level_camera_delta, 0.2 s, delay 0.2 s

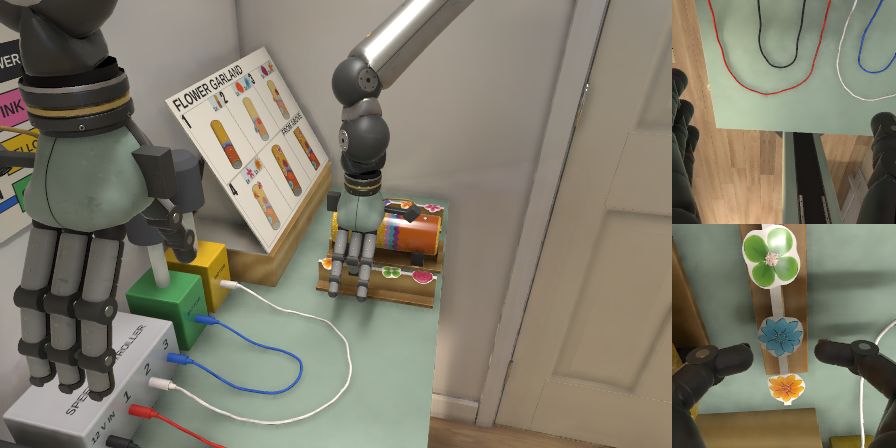R 44 497 686, 0 100 -1, -24 -1 -97, 40, tips 0 -30 129, 23 101 131, 0 28 130, -23 101 130. L -158 249 294, 0 100 0, 25 0 97, 126, tips 0 76 145, 23 -74 147, 0 -74 147, -23 -74 147. Base. Camera 556, 0 52 85, 100 0 0

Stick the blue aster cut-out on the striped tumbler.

R502506500500500500501t500499499i500502498m500500500r500502498 L500500500 B500500500
